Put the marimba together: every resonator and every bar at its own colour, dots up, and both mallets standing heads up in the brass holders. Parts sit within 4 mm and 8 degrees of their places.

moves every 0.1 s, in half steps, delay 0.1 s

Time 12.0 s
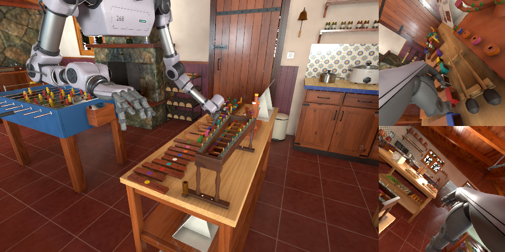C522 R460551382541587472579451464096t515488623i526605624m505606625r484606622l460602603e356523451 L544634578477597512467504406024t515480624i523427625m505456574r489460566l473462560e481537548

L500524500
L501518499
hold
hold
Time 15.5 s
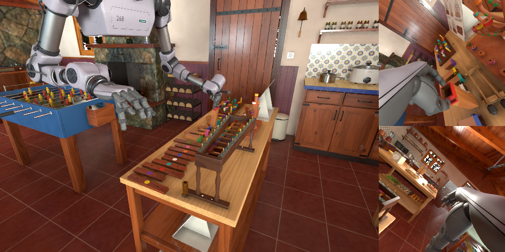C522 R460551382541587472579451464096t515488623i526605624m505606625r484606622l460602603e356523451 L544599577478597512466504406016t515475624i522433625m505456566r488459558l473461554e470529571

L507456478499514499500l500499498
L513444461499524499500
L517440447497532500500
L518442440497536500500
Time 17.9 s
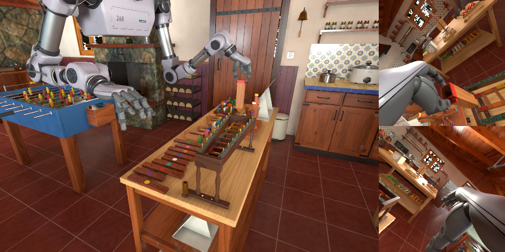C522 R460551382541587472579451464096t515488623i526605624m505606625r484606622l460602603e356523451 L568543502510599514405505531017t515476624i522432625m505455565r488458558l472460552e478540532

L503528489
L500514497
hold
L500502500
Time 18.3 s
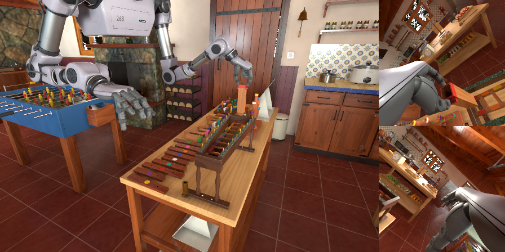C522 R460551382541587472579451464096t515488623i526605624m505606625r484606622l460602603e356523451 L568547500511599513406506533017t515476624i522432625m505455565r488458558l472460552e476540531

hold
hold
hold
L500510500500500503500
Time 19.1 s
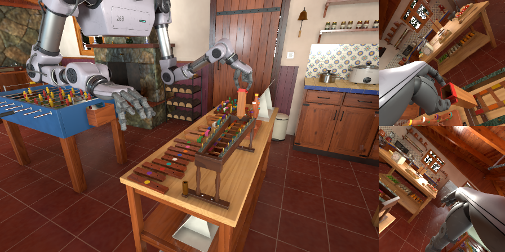C522 R460551382541587472579451464096t515488623i526605624m505606625r484606622l460602603e356523451 L568555500508599513405504532017t515476624i522432625m505455565r488458558l472460552e474541531

L501556499
L500558500
L499558501
L500558500
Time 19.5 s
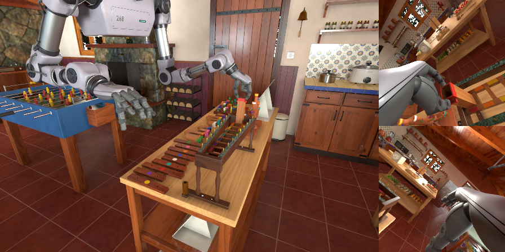C522 R460551382541587472579451464096t515488623i526605624m505606625r484606622l460602603e356523451 L568567500508599513405503531017t515476624i522432625m505455565r488458558l472460552e470541532

L500558500
L499558499
L500558500t502492499
L500558500
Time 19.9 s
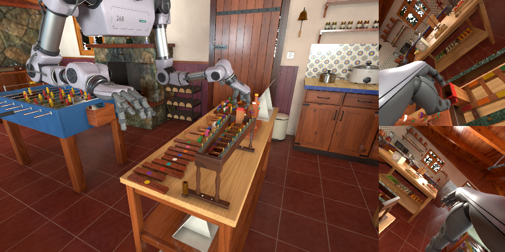C522 R460551382541587472579451464096t515488623i526605624m505606625r484606622l460602603e356523451 L568580500508599513405503531017t515476624i522432625m505455565r488458558l472460552e468541532

L500556500
L500544500
L500534500
L500522500
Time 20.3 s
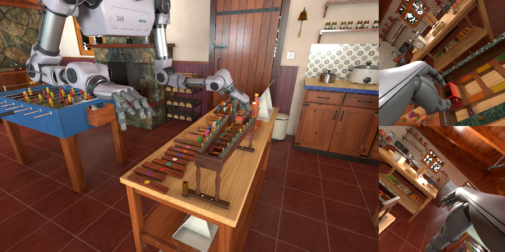C522 R460551382541587472579451464096t515488623i526605624m505606625r484606622l460602603e356523451 L568590500508599513405503532017t515476625i522432625m505455565r488458558l472460552e467541532

L500514500
hold
L500502500
L500500500
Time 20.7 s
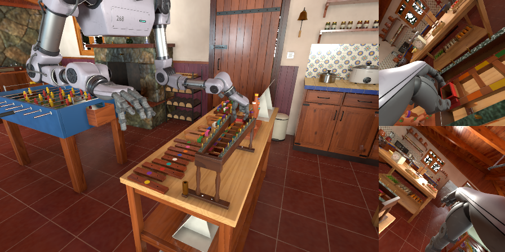C522 R460551382541587472579451464096t515488623i526605624m505606625r484606622l460602603e356523451 L568592500508599513405503532017t515476625i522432625m505455565r488458558l472460552e467541532

hold
Lt501494499i499505499
Lt501498500i500502500
Lt500501500i500499500
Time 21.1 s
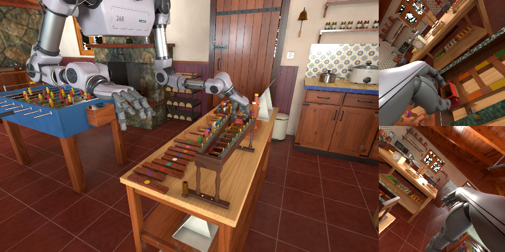C522 R460551382541587472579451464096t515488623i526605624m505606625r484606622l460602603e356523451 L568592500508599513405503532018t515476625i522432626m505455565r488458558l472460552e467541532

hold
Lt500501500i500499500
Lt500501500i500499500
Lt500503500i500497500
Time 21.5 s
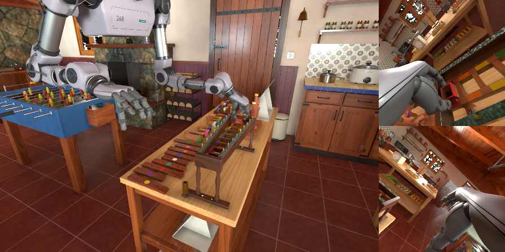C522 R460551382541587472579451464096t515488623i526605624m505606625r484606622l460602603e356523451 L568592500508599513405503532021t515478625i523430626m505455565r488458558l472460552e467541532

Lt500503500i500497500
Lt500503500m500501503r500501502l500501502
Lm500501505r500501505l500501504
L500498500m500501507r500501506l500502505
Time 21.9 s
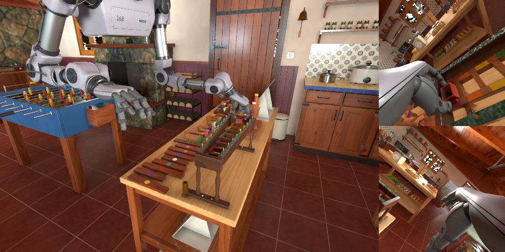C522 R460551382541587472579451464096t515488623i526605624m505606625r484606622l460602603e356523451 L568592500508599513405503532024t515481625i523427626m505456567r488459560l473461554e467541532

L500488500i500499500m500500506r500501505l500501505
L500474500t500499500m500500504r500501504
L494452503501504501500l500500502
L490436507500510503500m500500501l500500501
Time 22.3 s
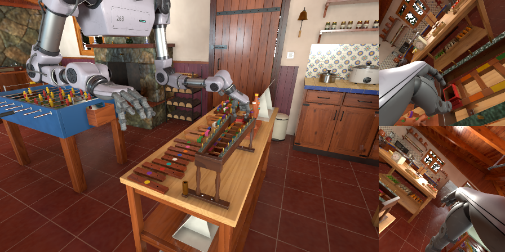C522 R460551382541587472579451464096t515488623i526605624m505606625r484606622l460602603e356523451 L568584500508599513406503533024t515481625i523426626m505457573r489460566l473462559e467541533

L481450512498520507500m500500501l500500501
L471472516498530510500
L464486517498534510500
L462492518497534511500
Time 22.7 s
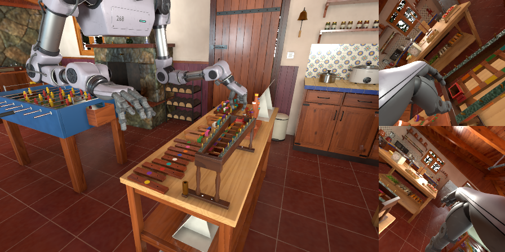C522 R460551382541587472579451464096t515488623i526605624m505606625r484606622l460602603e356523451 L562578503505599511413499550024t515480625i523426626m505457574r489460566l473462559e466540543

L464492517497536511500
L467492517495536510500
L464494517497534511500
L467496517497530511500
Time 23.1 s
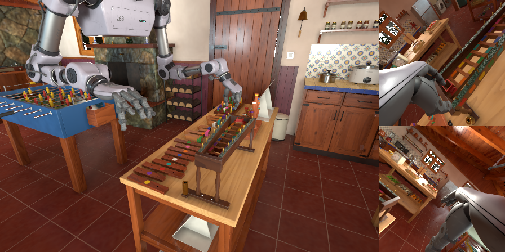C522 R460551382541587472579451464096t515488623i526605624m505606625r484606622l460602603e356523451 L554577506501600509429494570024t515480625i523426626m505457574r489460566l473462559e468535559

L471496513497528508500
L478496512498522507500
L485498508497514506500
L491500505498508504500
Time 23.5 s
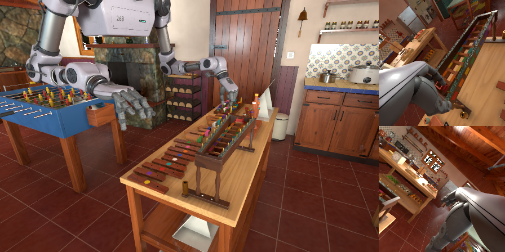C522 R460551382541587472579451464096t515488623i526605624m505606625r484606622l460602603e356523451 L549576509497600507442492581024t515480625i523426626m505457574r489460566l473462559e470530569

L496500501500504503500
hold
hold
hold
B500503500
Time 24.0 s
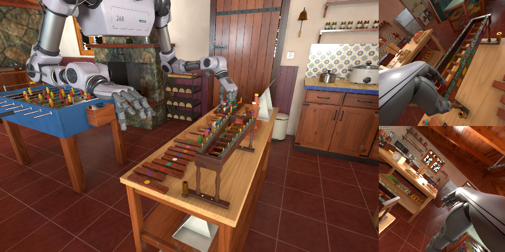C522 R460551382541587472579451464096t515488623i526605624m505606625r484606622l460602603e356523451 L549576509496600507444492582024t515480625i523426626m505457574r489460566l473462559e471530570

B500510501
B499521502
B499532503
L501500504 B499543504
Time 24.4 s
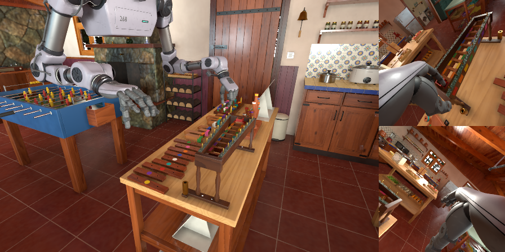C522 R466551391541587472579451464096t515488623i526605624m505606625r484606622l460602603e360523458 L553576519496600507443492582024t515480625i523426626m505457574r489460566l473462559e474530577

B499551505
B498558506
B498562507
B498566507
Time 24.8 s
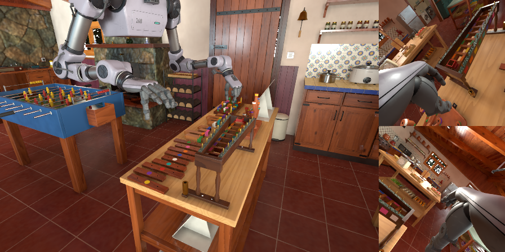C522 R478551411542587473580451466096t515488623i526605624m505606625r484606622l460602603e372523478 L563576540496600507442492581024t515480625i523426626m505457574r489460566l473462559e484530599

B498568507
B498567507
B498563506
B499559506
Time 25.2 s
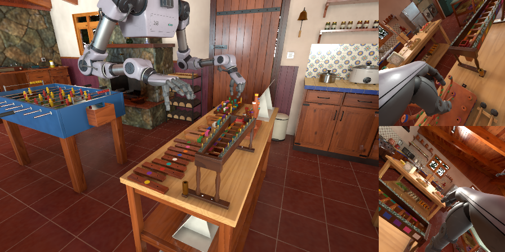C522 R493551437542587474581451467096t515488623i526605624m505606625r484606622l460602603e386523502 L576576567496600507440492580024t515480625i523426626m505457574r489460566l473462559e496530625

B499552505
B499544504
B499534503
B499523503
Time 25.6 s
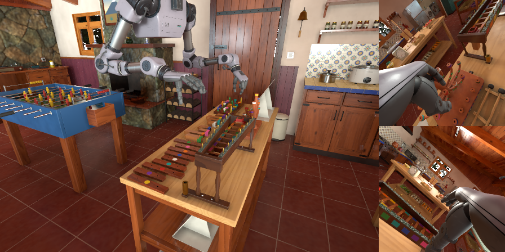C522 R504551456543587474581451468096t515488623i526605624m505606625r484606622l460602603e396523518 L585576587496600507439492579024t515480625i523426626m505457574r489460566l473462559e503530643

B500512502
hold
hold
hold
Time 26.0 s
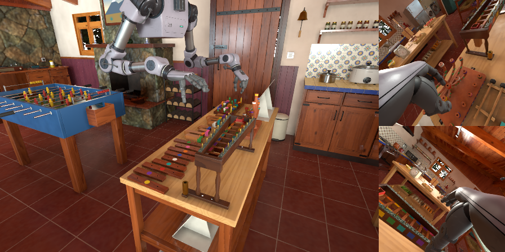C522 R505551458543587474581451469096t515488623i526605624m505606625r484606622l460602603e397523521 L586576590495600507439492579024t515480625i523426626m505457574r489460566l473462559e504530646

hold
hold
hold
L494502503499504501500
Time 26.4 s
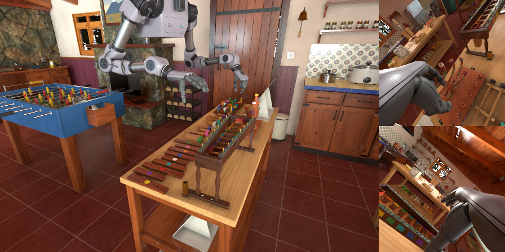C522 R505551458543587474581451469096t515488623i526605624m505606625r484606622l460602603e397523521 L586576590496600507439492579024t515480625i523426626m505457574r489460566l473462559e504530646

L487506507500510503500
L477520510498518504500
L468534513497526508500
L465544515497532508500
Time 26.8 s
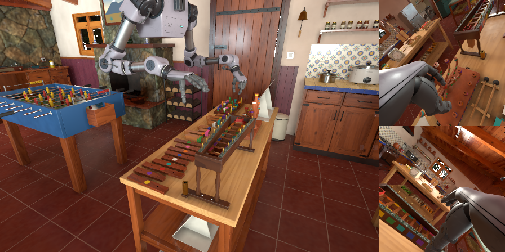C522 R505551458543587474581451469096t515488623i526605624m505606625r484606622l460602603e397523521 L581580592493600507450491586024t515480625i523426626m505457574r489460566l473462559e504527650

L465550515495536510500
L465556515497536511500
L467556514497536511500
L465556513497536511500
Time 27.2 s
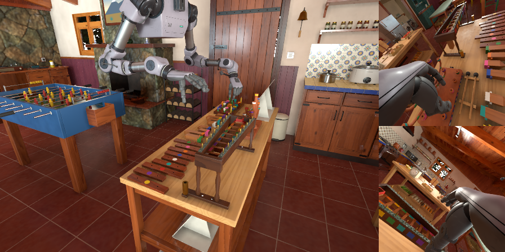C522 R505551458543587474581451469096t515488623i526605624m505606625r484606622l460602603e397523521 L574592595487599507475490596024t515480625i523426626m505457574r489460566l473462559e505527651

L467556514495536510500
L467558514495538510500
L467556514498538510500
L465558513498538510500
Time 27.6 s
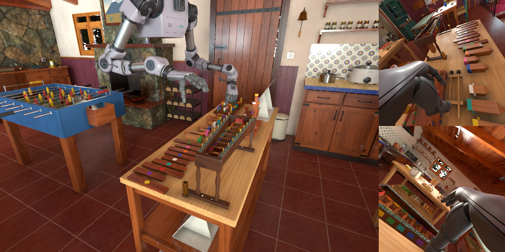C522 R505551458543587474581451469096t515488623i526605624m505606625r484606622l460602603e397523521 L566604598482598509503492600024t515480625i523426626m505457574r489460566l473462559e507530645

L467558514497536511500
L468558516498534510500
L471560513497530508500
L480558508498520507500
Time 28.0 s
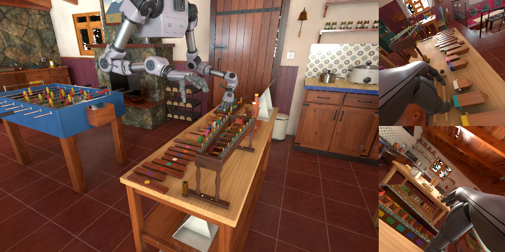C522 R505551458543587474581451469096t515488623i526605624m505606625r484606622l460602603e397523521 L559617601478597511528496596024t515480625i523426626m505457574r489460566l473462559e510534636

L490552504500512503500
L497536500
L499520499
L501508501
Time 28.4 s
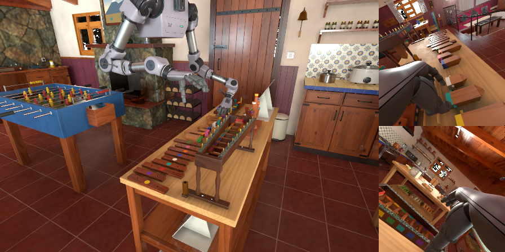C522 R505551458543587474581451469096t515488623i526605624m505606625r484606622l460602603e397523521 L558625602477597512533497594024t515480625i523426626m505457574r489460566l473462559e513536629

hold
hold
hold
L500508500
L501520501
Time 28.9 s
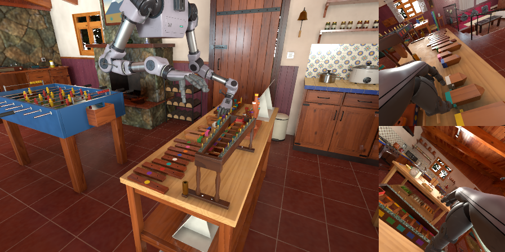C522 R505551458543587474581451469096t515488623i526605624m505606625r484606622l460602603e397523521 L558627602477597512533496594024t515480625i523426626m505457574r489460566l473462559e514536629

L503532503
L503538503
L501538501
L500532500
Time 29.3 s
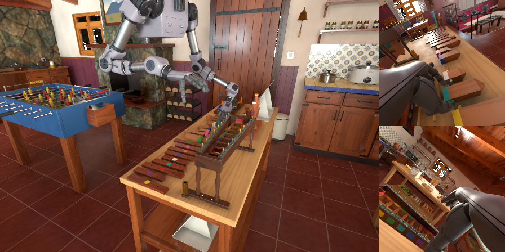C522 R505551458543587474581451469096t515488623i526605624m505606625r484606622l460602603e397523521 L558634602477597512533496594024t515480625i523426626m505457574r489460566l473462559e518537623

L501526499
L500518500
L500510500
hold
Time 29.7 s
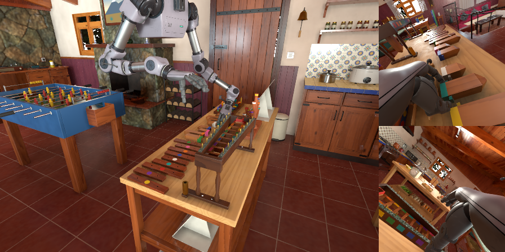C522 R505551458543587474581451469096t515488623i526605624m505606625r484606622l460602603e397523521 L558638602477597512533496594024t515480625i523426626m505457574r489460566l473462559e522537620

hold
Lt500497500i500502500
Lt500494500i500505500
Lt500494500
Lt500494500i500505500
